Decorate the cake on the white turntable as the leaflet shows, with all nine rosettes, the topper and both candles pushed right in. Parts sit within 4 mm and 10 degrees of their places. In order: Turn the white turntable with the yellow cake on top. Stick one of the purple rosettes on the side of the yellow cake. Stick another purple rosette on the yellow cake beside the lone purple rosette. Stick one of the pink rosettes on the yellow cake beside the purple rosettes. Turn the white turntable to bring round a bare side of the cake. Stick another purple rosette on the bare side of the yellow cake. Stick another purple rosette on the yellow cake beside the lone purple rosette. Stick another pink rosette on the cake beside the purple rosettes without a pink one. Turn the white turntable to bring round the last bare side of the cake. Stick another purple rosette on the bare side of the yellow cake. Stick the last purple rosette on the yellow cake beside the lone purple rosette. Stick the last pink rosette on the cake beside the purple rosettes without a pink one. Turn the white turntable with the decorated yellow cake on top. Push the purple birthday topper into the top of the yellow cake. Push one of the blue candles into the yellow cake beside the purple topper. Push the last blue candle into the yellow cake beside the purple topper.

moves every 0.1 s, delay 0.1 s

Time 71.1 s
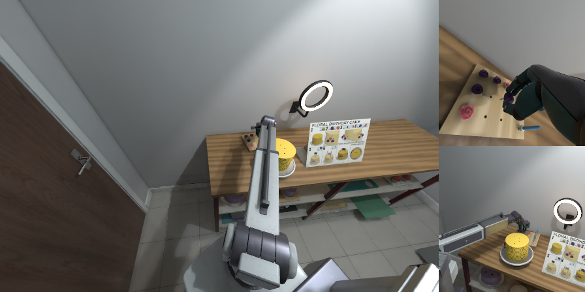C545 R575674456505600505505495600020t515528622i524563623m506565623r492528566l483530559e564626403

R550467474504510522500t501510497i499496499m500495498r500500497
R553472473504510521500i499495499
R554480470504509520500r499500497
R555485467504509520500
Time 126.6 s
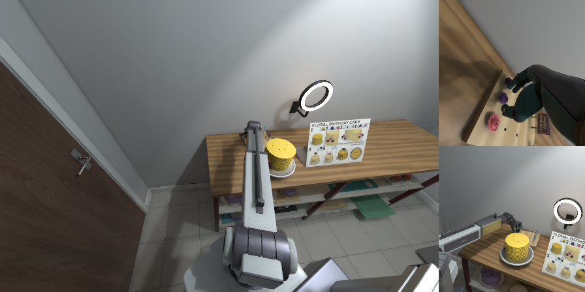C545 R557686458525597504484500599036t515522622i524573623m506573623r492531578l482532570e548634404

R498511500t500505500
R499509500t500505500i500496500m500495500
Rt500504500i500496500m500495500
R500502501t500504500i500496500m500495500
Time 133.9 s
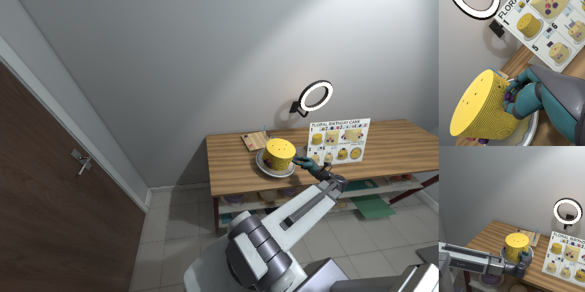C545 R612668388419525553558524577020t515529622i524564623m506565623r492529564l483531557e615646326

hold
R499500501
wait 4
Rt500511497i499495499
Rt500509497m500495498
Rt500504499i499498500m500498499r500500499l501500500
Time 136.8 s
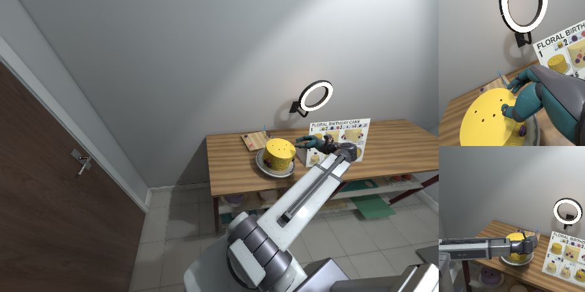C545 R608642405429563532545505589036t515522622i524573623m506573623r491531578l482532570e614614347

R459499554498490479500
R459508553499490479500
R458515551499490479500
R458521549498490479500
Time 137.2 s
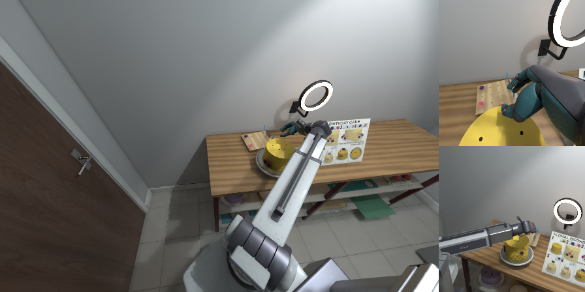C545 R593645427448583520531496595036t515522622i524573623m506573623r491531578l482532570e598609370

R457526548498490479500
R459529546499490480500
R458533544499490480500
R459535542498490479500
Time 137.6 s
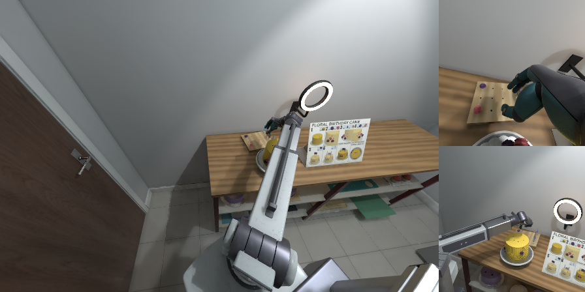C545 R577657446472595511514493599036t515522622i524573623m506573623r491531578l482532570e579614390

R458538541498489478500
R459539539498489479500
R460540536499489478500
R463539531499489478500
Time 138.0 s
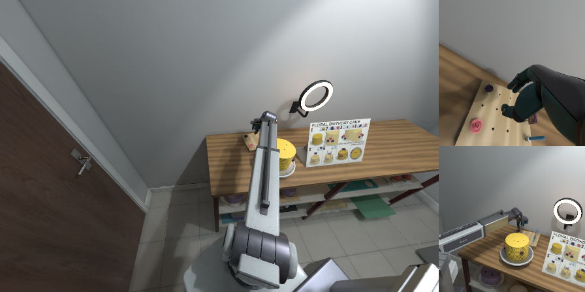C545 R561673463502600505496495600036t515522622i524573623m506573623r491531578l482532570e559624409

R472533522499491482500
R481525514499493486500
R489518507499496490500
R495511502500498494500
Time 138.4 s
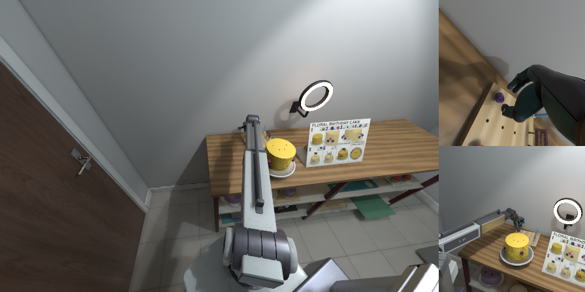C545 R554683470522597504485499599036t515522622i524573623m506573623r491531578l482532570e547631415

R498505500500499498500
hold
hold
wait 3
R499506501t500504500i500497500m500496500
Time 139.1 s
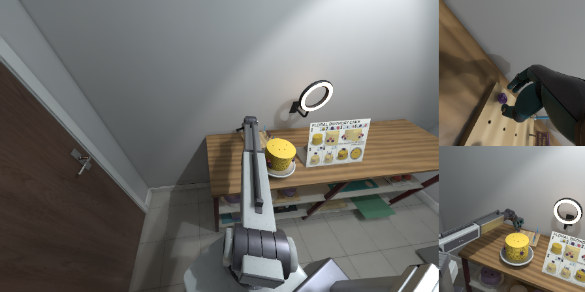C545 R553685470525597504484500599036t515522622i524573623m506573623r491531578l482532570e545633416

R499512501t500505500i500496500m500495500
R499513500t500505500i500496500m500495500
R500510500t500505500i500496500m500495500
R500506500t500504500i500496500m500495500
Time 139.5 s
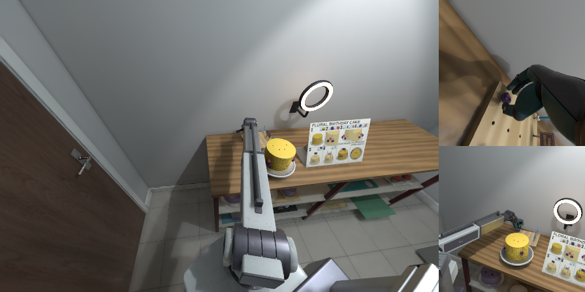C545 R553689471525597505482500598027t515526622i524569623m506569623r491531578l482532570e545638417

Rt500504500i500496500m500495500
Rt500499500i500496500m500500499
Ri500495500
Rt500505499i500499500m500496499
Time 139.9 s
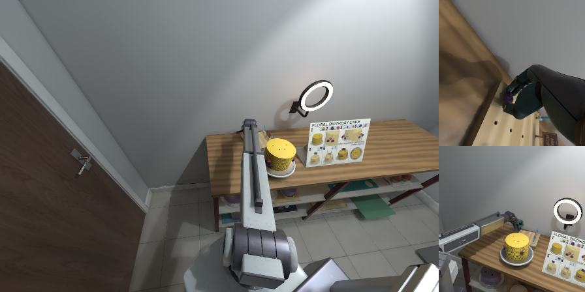C545 R553690470525597504484500599023t515527623i524564623m506566623r491531578l482532570e545638416

Rt501512497i499498499m500494499r500499497l501499498
Rt501510498i499500500r500499496l501499496
Rt501509497i500498499r500499496l502499496
Ri500496499m500494498r500499496l502500496
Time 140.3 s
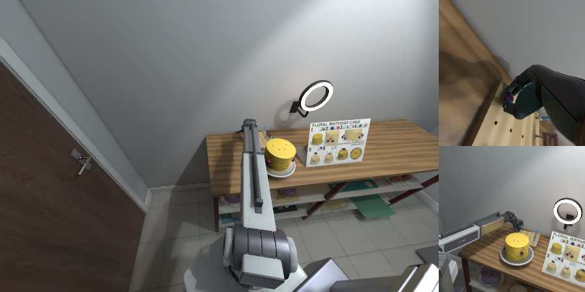C545 R553690470525597504484500599021t515529622i523565623m506565623r492530575l482531567e545638416

Rr500499496l502500496
R499499501t501509498r500499496l501499496
R499493501r500499496l501499496
R499486501t501510497r500499496l500500497
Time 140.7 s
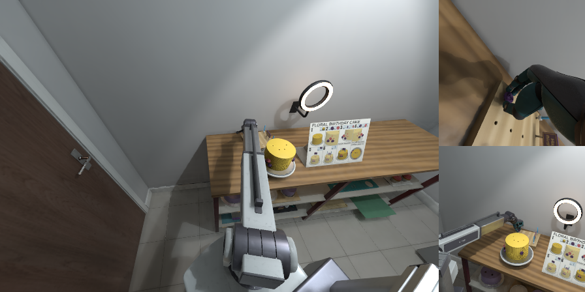C545 R553690470525597504484500599020t515529622i524564623m507565623r492529572l484531562e545638416

R501482499499501502500r500499496l500500497
R503480497498503505500m499493498r500499496
R511475491497506511500i499496499r500500496l500500498
R521469483495509515500t501510497
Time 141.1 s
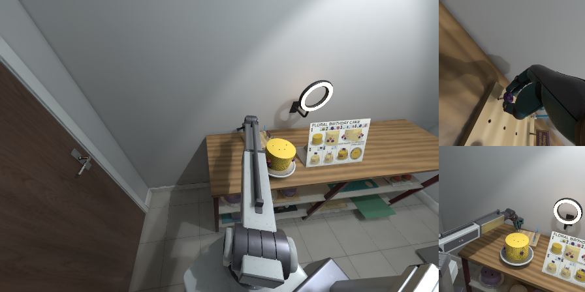C545 R554683469522598503486500599020t515529622i524564623m507565623r492528567l483531558e546632416

R532465476494511518500t501511497m500493497r500500497
R539463473493512520500t501512496i499495499r500501497
R543464473493511520500m500493497
R546467473494511519500
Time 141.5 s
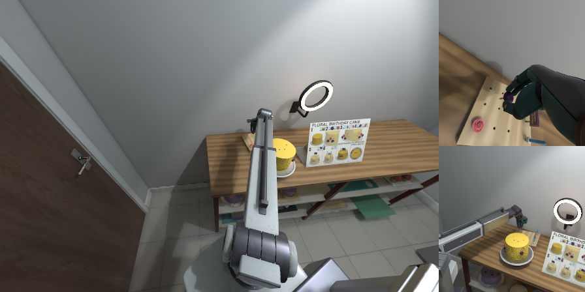C545 R565669459497600494500506600020t516529622i524564623m506564623r492528565l483531556e563618410

R549469472494511519500
R551472472494511519500
R552476473493511518500
R553478472493511519500
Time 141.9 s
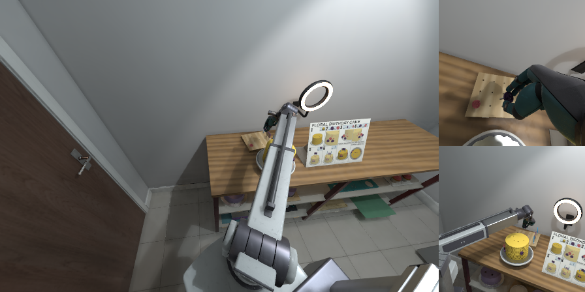C545 R587654445464593489515517597020t516529622i524564623m506564623r492529564l483531556e595606400

R553482471493511519500
R554487469493511519500
R554493467493512520500
R551499464493512521500
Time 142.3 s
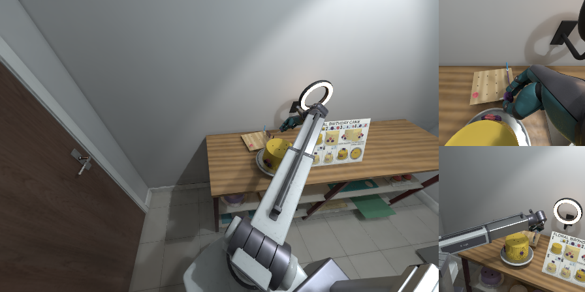C545 R608647432438578490524531592020t516529622i524564623m506564623r492529564l483531556e623605389

R546507460493513522500
R541516456492513523500
R530526453492513523500
R518533452493513522500t500511497m500492497
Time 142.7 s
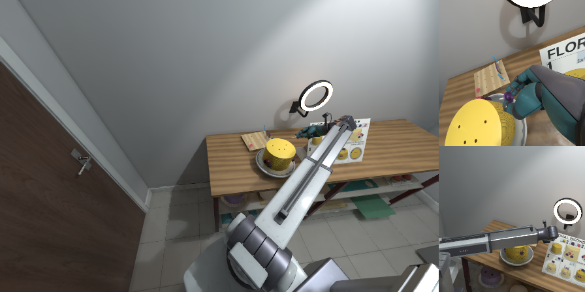C545 R626650414415552498527548583020t516529622i524564623m506564623r492529564l483531556e645617371

R505536456494512519500
R496535462494510517500
R490527474495507513500
R490519483496505510500
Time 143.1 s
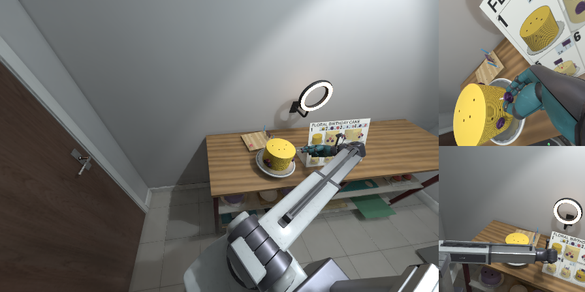C545 R628663398405529509526561575020t515529622i523564623m507564623r492529564l483531556e648632357

R492510492497504506500
R495504497498502504500
hold
R499500500
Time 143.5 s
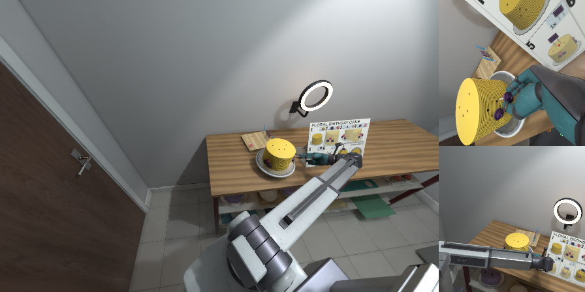C545 R625668394403518514523567571020t515529622i523564623m507564623r492529564l483531556e646640351

hold
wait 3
R498499501
hold
hold
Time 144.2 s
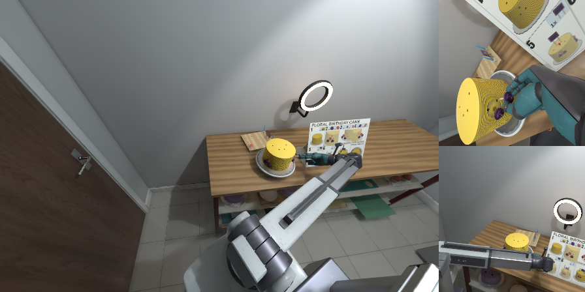C545 R625668394403518514523567571020t515529622i523564623m507564623r492529564l483531556e646640351

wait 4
R498500501
R495500501501499501500
R494500501501499502500
R495500501
R496500501
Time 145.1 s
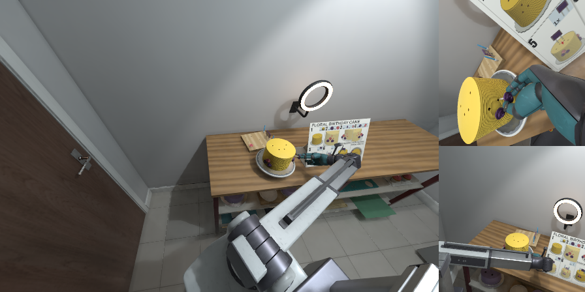C545 R623668394402517513521567572020t515529622i523564623m507564623r492529564l483531556e645641351

R496500501
hold
R497499501
R497499501
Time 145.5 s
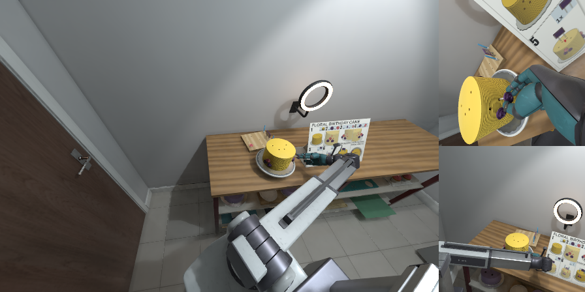C545 R622668394402516513521567572020t515529622i523564623m507564623r492529564l483531556e644641352

R497500501t501511497i500497499m499491496
R497500501
R496499501
R495499501
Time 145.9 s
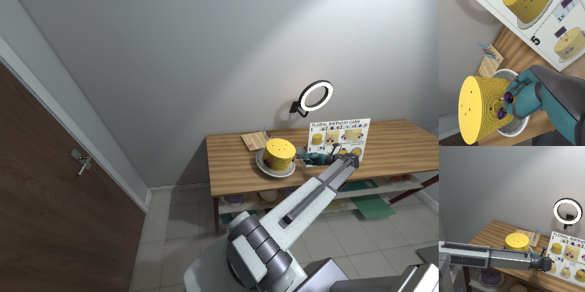C545 R621668394402516513521567572020t515529622i524564622m506563622r492529564l483531556e643641352

R494500502
R493500502
R493500502
R494500502
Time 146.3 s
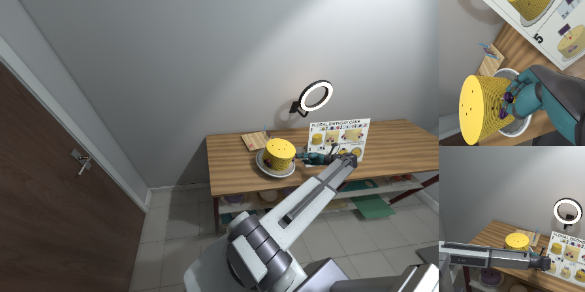C545 R620668395402516513521567572020t515529622i524564622m506563622r492529564l483531556e642641352

R494499502
R493499502
R493500502
R495500502
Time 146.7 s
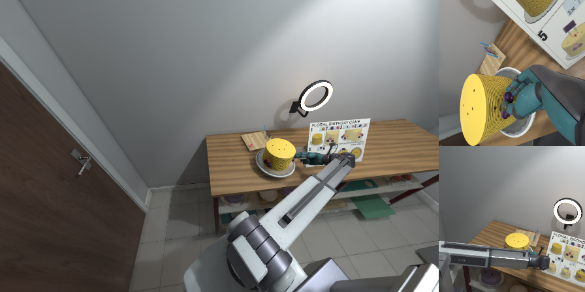C545 R617668395402516513521567572020t515529622i524564622m506563622r492529564l483531556e640641352

R496500501
R496500501
R496500501
hold
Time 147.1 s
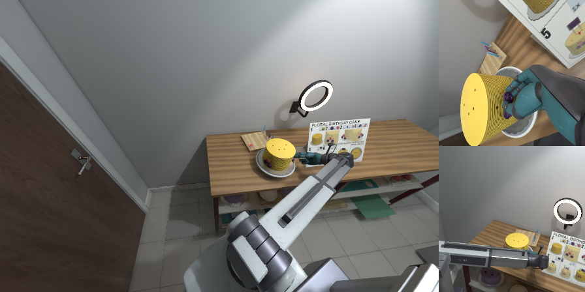C545 R616668396402516513521567572020t516529622i524564622m506563622r492529564l483531556e638641353

R499500501
hold
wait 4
Rt499509498i499498500m500495498
Rt500503499i500499500m500498499r500500499
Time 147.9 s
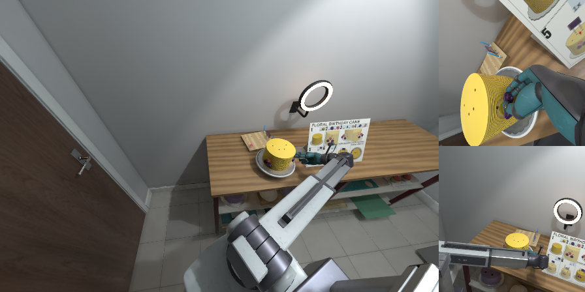C545 R616668396402516513521567572020t516529622i524564622m506563622r492529564l483531556e638641353

Rt500499500i500501500m500501500r500501500
R498499501r499500500
Ri500501500m500501500r500500499
Rt500499500i500501500m500501500r500500499
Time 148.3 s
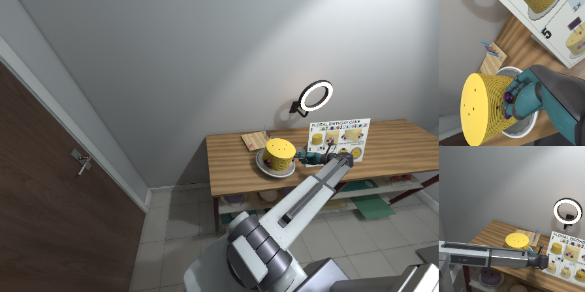C545 R616668396402516513521567572023t515527622i524565622m506565622r492529564l483531556e638641353

R498500500t501498500i500502500m500502500
hold
Rt501497500
Ri500499500
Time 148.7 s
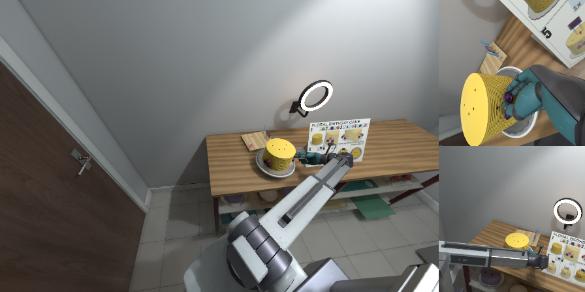C545 R616668396402516513521567572026t515526622i524567622m506567622r492529564l483531556e638641353

hold
hold
R506499499t500495500i500503500m500504500r500500502l500500502
R514497498500499498500t500494500i500506500m500505500r499500503l500499505
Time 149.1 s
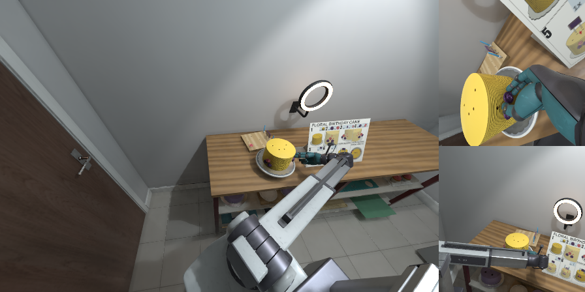C545 R616668396402516513521567572027t516525622i524566622m506567622r492529564l483531556e638641353

R517486505502496493500t499497500m500505500r499501510l500501507
R513474515504493488500t499500500i500504500l500501510
R501464529505491484500t500502500r500501506
R488459540505490482500r500501503l500501504
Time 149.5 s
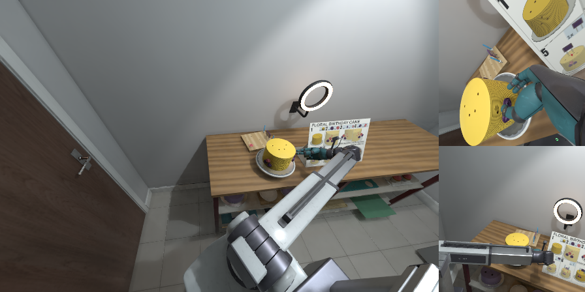C545 R622659401405531505524560576036t515521622i524572623m506573623r492530575l482531567e643629360

R474463548506489480500t500501500r500501503l500501502
R465472551507488479500l500501502
R457484550508487478500l500501502
R453495547508487477500l500501502
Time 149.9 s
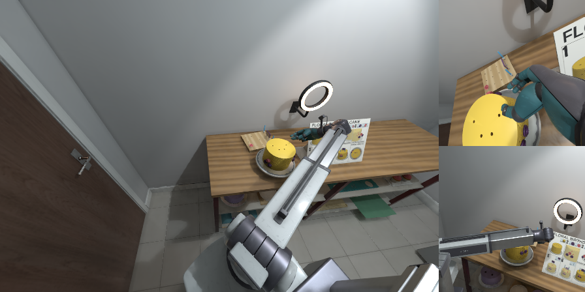C545 R612648419417555495526547584036t515522622i524573623m506573623r492531578l482532569e633614376

R450506542508487476500l500500502
R448515537509486475500
R449522531509486475500
R449528526508486475500
